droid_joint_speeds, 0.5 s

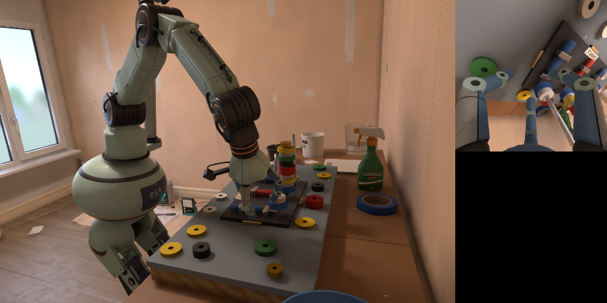R joints 28 41 82 25 62 -132, 498 -186 894, 0 35 -94, 0 94 35, 65, tips 0 -41 147, 35 21 146, -35 20 147. Torso joints 263. Base. Camera 713 -817 1196, -39 88 -25, 92 38 -8

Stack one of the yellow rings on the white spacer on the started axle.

[0.26, -0.27, 0.59, -0.24, -0.47, -0.21, 0.54, 0.000, 0.000, 0.000, 0.000, 0.000, 0.000, 0.000, 0.000, 0.000, 0.000, 0.000, 0.000, 0.000]
